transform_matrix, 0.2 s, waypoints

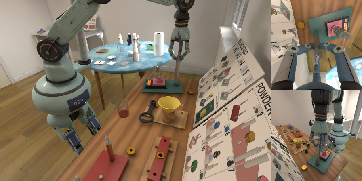R 515 342 182, 0 -1 -100, -95 31 -1, 15, tips 0 -16 145, 13 8 145, -13 8 145. Base. Camera 766 -400 463, -50 69 -53, 83 56 -6
matrix: -0.311 -0.950 0.005 0.515 -0.950 0.311 -0.011 0.342 0.009 -0.008 -1.000 0.182; gripper: 0.015; thumb: 0.000 -0.016 0.145; index: 0.013 0.008 0.145; middle: -0.013 0.008 0.145
base: 0.000 0.000 0.000

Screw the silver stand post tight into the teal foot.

matrix: -0.311 -0.950 0.005 0.514 -0.950 0.311 -0.011 0.342 0.009 -0.008 -1.000 0.181; gripper: 0.001; thumb: 0.000 0.002 0.135; index: -0.008 -0.005 0.130; middle: 0.008 -0.005 0.129
